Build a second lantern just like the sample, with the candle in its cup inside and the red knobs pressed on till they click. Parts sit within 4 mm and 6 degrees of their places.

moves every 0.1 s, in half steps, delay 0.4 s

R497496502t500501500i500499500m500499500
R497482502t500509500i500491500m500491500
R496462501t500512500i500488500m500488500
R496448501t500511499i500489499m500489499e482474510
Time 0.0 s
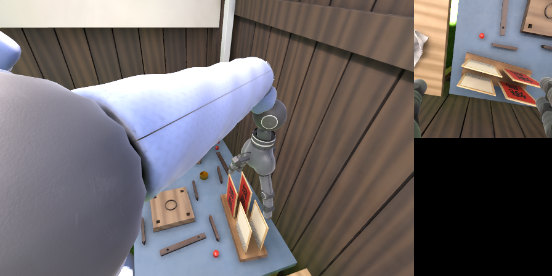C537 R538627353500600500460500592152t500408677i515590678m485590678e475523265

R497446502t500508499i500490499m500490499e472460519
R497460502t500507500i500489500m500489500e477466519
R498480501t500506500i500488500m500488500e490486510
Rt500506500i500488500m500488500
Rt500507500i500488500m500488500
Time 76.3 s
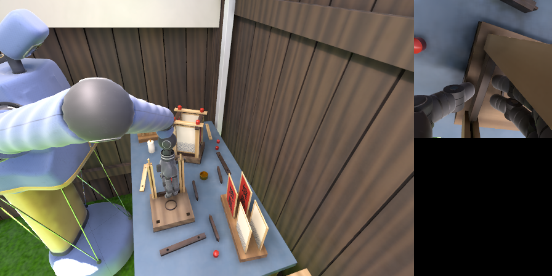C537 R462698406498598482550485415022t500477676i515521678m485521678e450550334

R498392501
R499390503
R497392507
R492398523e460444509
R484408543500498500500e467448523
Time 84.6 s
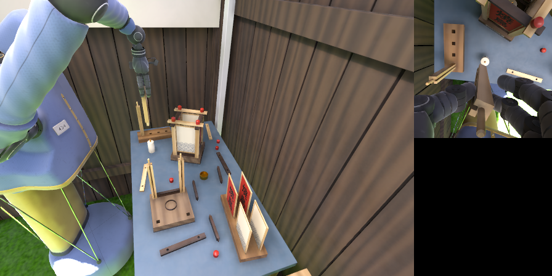C537 R426614491500600501532501405020t500479676i515529678m485515678e429507384

R523458406498528501500e462490410
R524460405498528501500e447484417
R524462405497528499500e432476423
R521464405497528499500e439484426
R521466405497528499500e453498425
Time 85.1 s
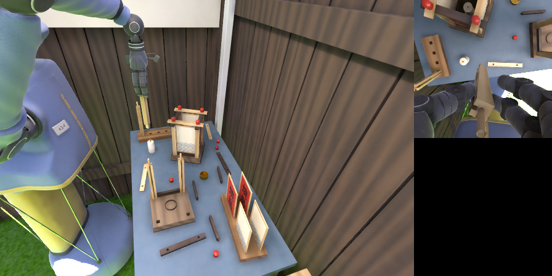C537 R432601466500600501506501400020t500479676i515529678m485515678e418501357

R525470402497530499500e442492433
R526474401497530499500e429486440
R524474401497530499500e440494442
R524480401497530499500e456508440
R525486402497530499500e447502449
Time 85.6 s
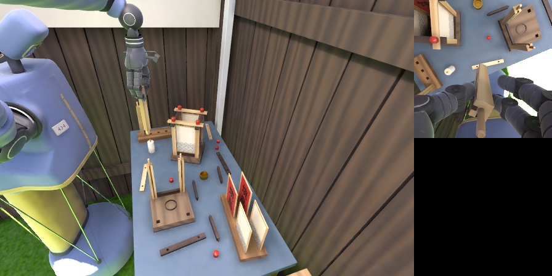C537 R439592439500600501479501402020t500479676i515529678m485515678e403498334

R525492400497530499500e439496457
R524494401497530499500e452504455
R524504401497528499500e470520450
R525516400497528499500e481528448
R525530402496528498500e488534445
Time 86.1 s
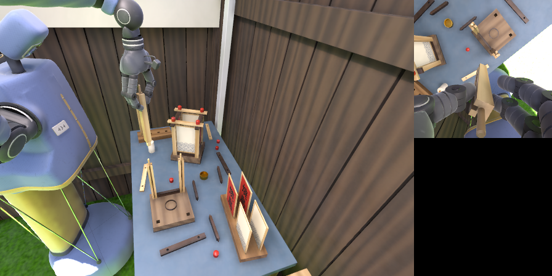C537 R447587411500600501453501412020t500479676i515529678m485515678e387498317

R522542409496528498500e494538446
R518560421497524499500e502544447
R516574435497520499500
R511586453497514499500
R506594469497510499500
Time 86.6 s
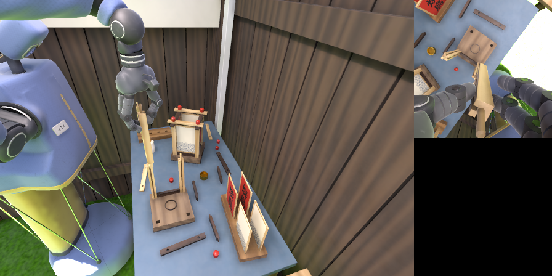C537 R454592383500600501431501428020t500479676i515529678m485515678e378503303

R503600486
R501602497499502498500
R498602501
R497602502
R496598501499500498500e535546483
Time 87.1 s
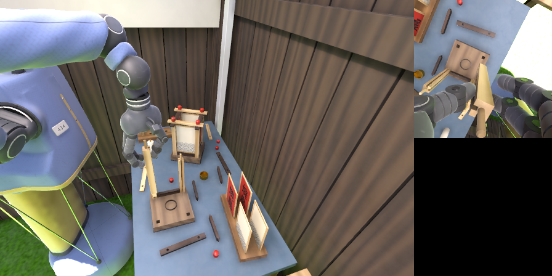C537 R457615369500600500421500439020t500479676i515529678m485515678e382517290

R497586502e530540487
R497562502e521534488
R497538502e512524489
R497516502
hold
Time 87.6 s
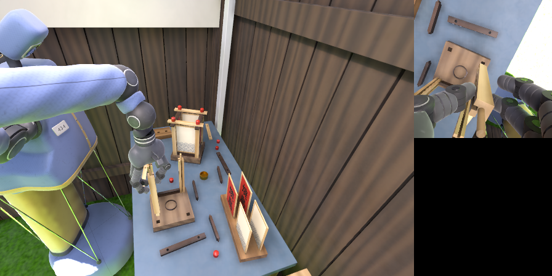C537 R457643368500600499421499439020t500479676i515529678m485515678e393530284

hold
hold
hold
hold
R498496504
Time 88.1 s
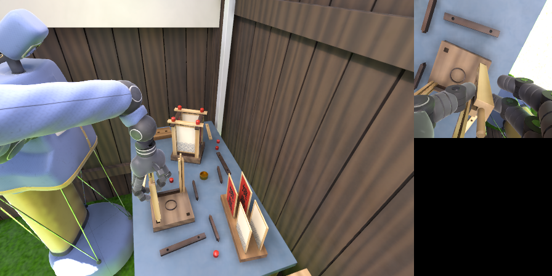C537 R457651369500600500421500439020t500479676i515529678m485515678e397534284

hold
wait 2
R496498501500498500500
R496500501500496500500
R493502500500496500500
R493502500500496500500
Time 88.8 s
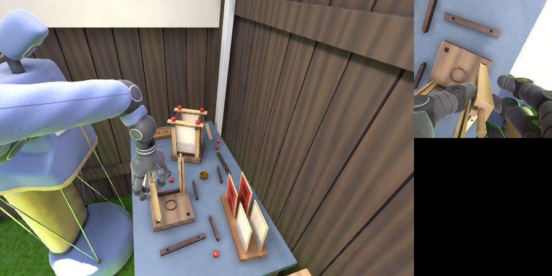C537 R457651369500600500421500439020t500479676i515529678m485515678e397534284

hold
hold
hold
R497498502500498500500
R498500501
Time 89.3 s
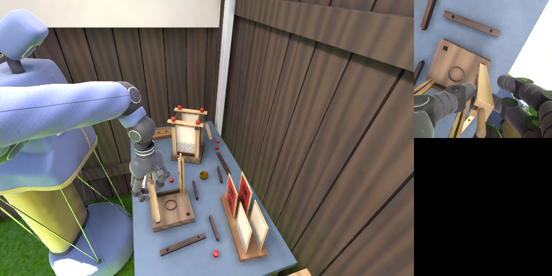C537 R456651368500600500423500437020t500479676i515529678m485515678e396534283

R498502501
R498502501
R497502502
R497504502
R498506504
R499506503
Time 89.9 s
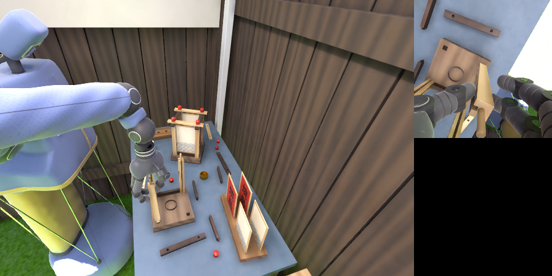C537 R456652368500600500423500436020t500479676i515529678m485515678e397535283

R501506502
R501506502
R499508503
R499508503
R499508503
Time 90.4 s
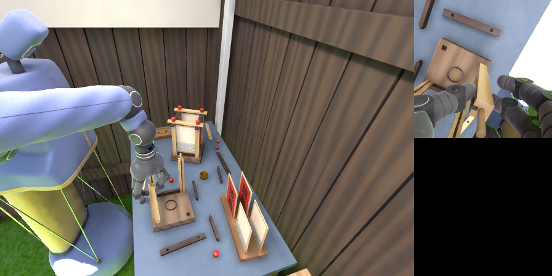C537 R456654368500600500423500436020t500479676i515529678m485515678e398536283

R499506503
R497506502
R497508502
hold
R499500503
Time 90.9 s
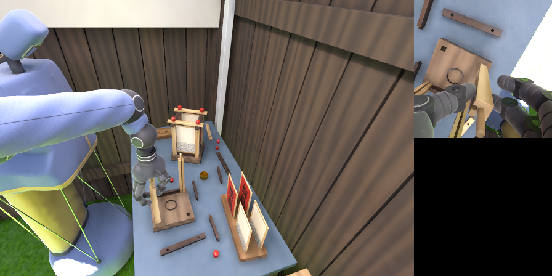C537 R457657368500600500423500436020t500479676i515529678m485515678e399537283

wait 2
Rt500501500m500499500
Rt500501500m500499500
Rt500499500i500501500m500501500
Rt500498500i500503500m500501500
Rt500497499i500504500m500502499
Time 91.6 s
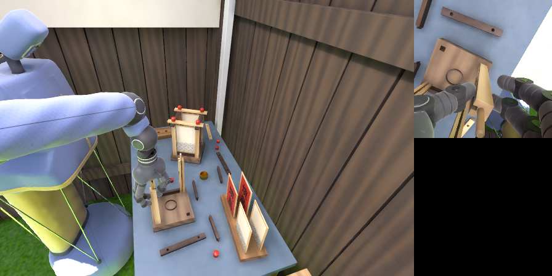C537 R457659369500600500423500436020t500479676i515529678m485515678e400538283

Rt500496500i500505500m500504500
R497498502t500494500i500503500m500511499
Ri500499500m500510500
Ri500496500m500507500
Ri500495500
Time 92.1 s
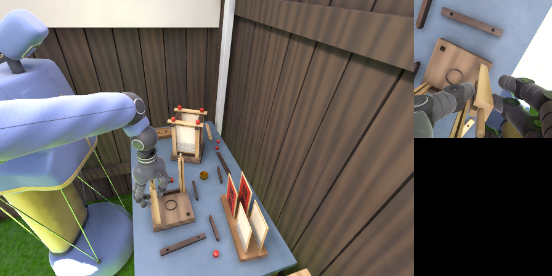C537 R457659369500600500423500436025t500476676i515531678m485518678e400538283

Ri500496500
hold
hold
R498476501t500499500m500501500e487490499
R498450501e478480500
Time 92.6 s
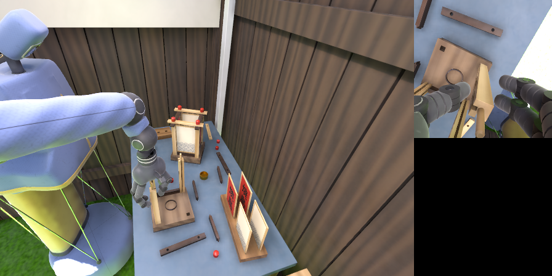C537 R457659369500600500423500436036t500471676i515531678m485528678e400538282

R498420504e468472500
R496402505e463464503
R493398517e468458513
R488406535e480456524
R478430566e500456539
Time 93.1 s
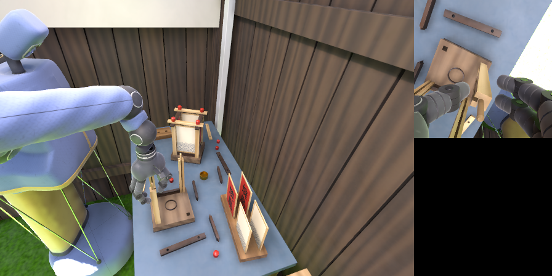C537 R457652368500600500423500436036t500470676i515529678m485529678e398536283

R469454592e517458549
R465470604e528464554
R462478607e532468556
R461484605e533470558
R462488607e534472559
